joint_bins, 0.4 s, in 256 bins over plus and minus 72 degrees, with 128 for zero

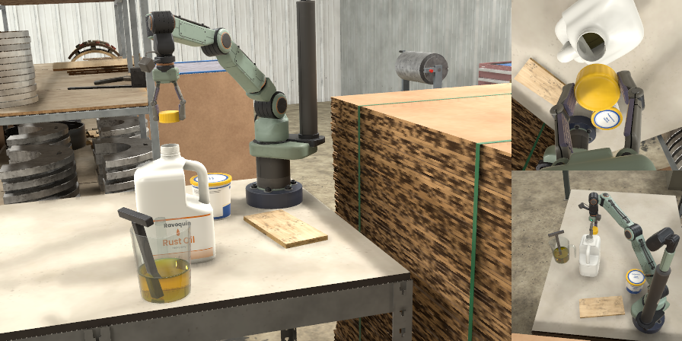R joints 9 44 10 42 -53 98 -156, 466 3 1310, 0 0 -100, 45 -89 0, 47. Camera 1567 902 1518, -83 -51 -24, -51 86 -4

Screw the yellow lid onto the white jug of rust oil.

124 136 124 122 128 125 128 103
